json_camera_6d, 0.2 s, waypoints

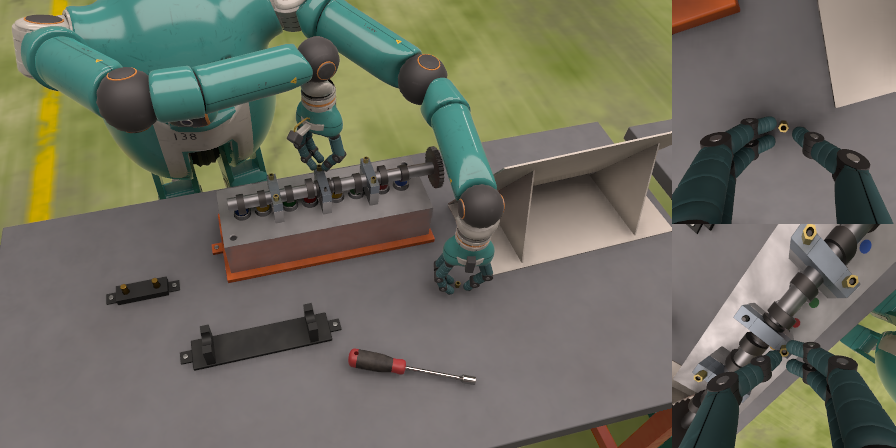R -29 -120 1143, 1 62 78, -84 -42 34, 4, tips 0 -11 146, 12 11 148, -12 10 147. L 239 117 1149, 1 62 78, 100 5 -6, 17, tips 0 18 146, 12 -16 146, -12 -17 147. Base. Camera 991, -1 -62 -78
{"right": {"position": [-0.029, -0.120, 1.143], "rotation": [-0.538, 0.660, -0.524, -0.843, -0.417, 0.339], "gripper": 0.004, "thumb": [0.000, -0.011, 0.146], "index": [0.012, 0.011, 0.148], "middle": [-0.012, 0.010, 0.147]}, "left": {"position": [0.239, 0.117, 1.149], "rotation": [0.077, -0.783, 0.618, 0.997, 0.053, -0.057], "gripper": 0.017, "thumb": [0.000, 0.018, 0.146], "index": [0.012, -0.016, 0.146], "middle": [-0.012, -0.017, 0.147]}, "base": [0.000, 0.000, 0.000]}

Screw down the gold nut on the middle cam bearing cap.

{"right": {"position": [-0.027, -0.119, 1.141], "rotation": [-0.819, 0.451, -0.354, -0.573, -0.639, 0.513], "gripper": 0.000, "thumb": [0.000, -0.011, 0.146], "index": [0.012, 0.010, 0.146], "middle": [-0.012, 0.005, 0.147]}, "left": {"position": [0.239, 0.117, 1.150], "rotation": [0.080, -0.783, 0.617, 0.997, 0.057, -0.057], "gripper": 0.017, "thumb": [0.000, 0.018, 0.145], "index": [0.012, -0.016, 0.147], "middle": [-0.012, -0.016, 0.146]}, "base": [0.000, 0.000, 0.000]}
